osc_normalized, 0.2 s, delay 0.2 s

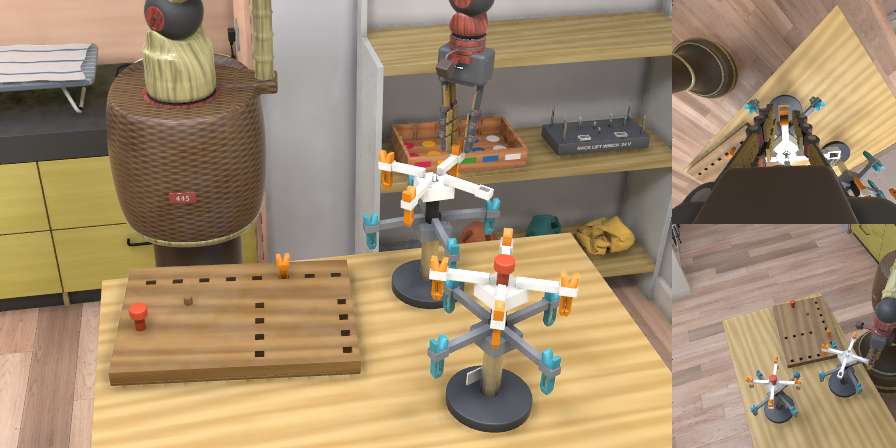R 472 566 279, 3 -2 -100, 58 82 1, 26. Camera 1973 252 1059, -84 5 -54, 6 100 0

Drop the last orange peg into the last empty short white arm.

[0.010, -0.063, 0.073, 0.004, 0.005, -0.060, 0.60]
